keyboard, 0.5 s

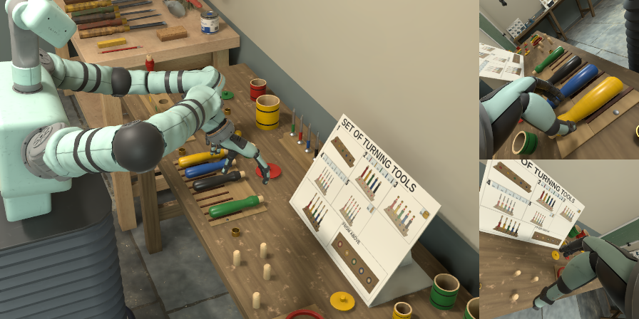R 11 880 1173, 0 100 0, 96 0 -27, 81, tips 13 -10 103, 18 89 104, 3 90 105. L -89 1092 1595, -15 99 -7, -39 1 92, 42, tips 12 -12 104, 20 -67 105, 6 -66 105. Base. Camera 1146, 0 58 81, 100 0 0

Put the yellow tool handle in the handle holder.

L> a4 f28 s1 i1
